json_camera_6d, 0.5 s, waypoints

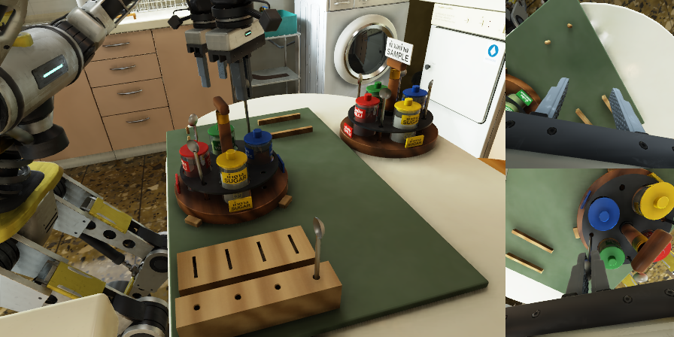R -16 -145 629, 11 81 57, -53 54 -66, 6. L -95 -227 834, 8 84 54, 53 -49 69, 59. Base. Camera 400, -8 -84 -53
{"right": {"position": [-0.016, -0.145, 0.629], "rotation": [0.842, 0.226, -0.491, -0.528, 0.536, -0.659], "gripper": 0.006}, "left": {"position": [-0.095, -0.227, 0.834], "rotation": [-0.845, -0.228, 0.483, 0.528, -0.492, 0.692], "gripper": 0.059}, "base": [0.000, 0.000, 0.000]}

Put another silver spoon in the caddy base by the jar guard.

{"right": {"position": [-0.015, -0.128, 0.638], "rotation": [0.841, 0.228, -0.490, -0.528, 0.541, -0.655], "gripper": 0.000}, "left": {"position": [-0.095, -0.228, 0.834], "rotation": [-0.845, -0.228, 0.483, 0.528, -0.492, 0.692], "gripper": 0.059}, "base": [0.000, 0.000, 0.000]}
